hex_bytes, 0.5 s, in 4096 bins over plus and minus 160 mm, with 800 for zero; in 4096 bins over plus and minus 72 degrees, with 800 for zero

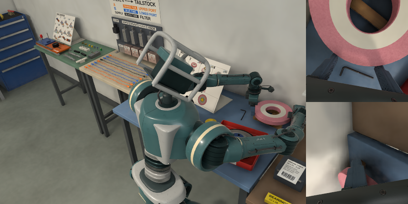R 660 970 1097, 26 66 71, -28 75 -59, 0. L 468 952 1185, 9 99 5, -40 8 -91, 80. Base. Camera 1007, -7 57 82, 99 13 0

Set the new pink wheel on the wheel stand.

7B07F67FF7F37EE811FFF8338357C17F981B86246F800800800
